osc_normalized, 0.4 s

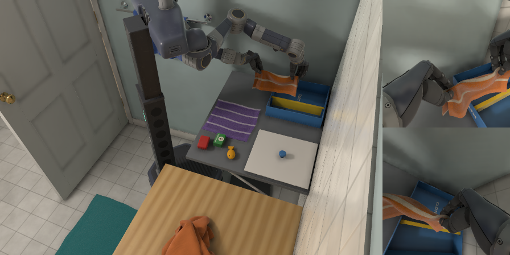R 601 -217 197, -9 -7 -99, 84 53 -12, 3, tips 14 29 124, 21 46 124, 4 49 124, -12 47 121, -28 49 109. L 480 -93 196, 48 -33 -81, -74 -65 -18, 3, tips 16 -28 124, 21 -45 124, 4 -46 125, -12 -47 122, -28 -90 109. Base. Camera -291 -1295 1275, 19 65 -73, 93 -35 -7

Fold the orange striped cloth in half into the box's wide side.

[0.131, -0.535, -0.007, -0.073, 0.010, -0.035, 1.00, 0.000, 0.000, 0.000, 0.000, 0.000, 0.000, -0.001, -0.006, -0.002, 0.000, 0.000, 0.000, 0.000, 0.000, 0.000, 0.132, -0.548, -0.003, -0.127, -0.136, 0.082, 1.00, 0.000, 0.000, 0.000, 0.000, 0.000, 0.000, 0.000, 0.000, 0.000, 0.000, 0.000, 0.000, 0.000, 0.000, 0.000, 0.000, 0.000, 0.000]
